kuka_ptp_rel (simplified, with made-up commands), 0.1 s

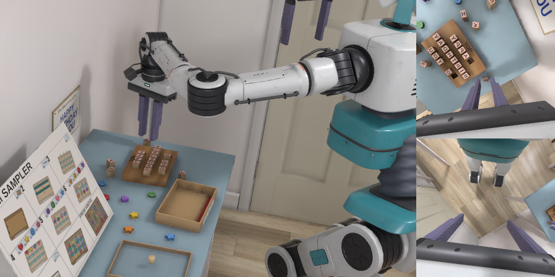R joints 123 9 -89 88 -57 97 -99, 372 20 295, 0 0 -100, 0 100 0, 128. L joints 56 75 -54 91 82 -92 -55, 433 486 43, 0 0 -100, 93 36 0, 29. Torso joints 207. Base. Camera -838 1317 817, 69 -57 -45, -58 -80 12

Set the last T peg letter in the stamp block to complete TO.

L: PTP_REL {A1 -0.12, A2 -0.04, A3 -0.04, A4 -0.12, A5 -0.05, A6 0.16, A7 -0.08}
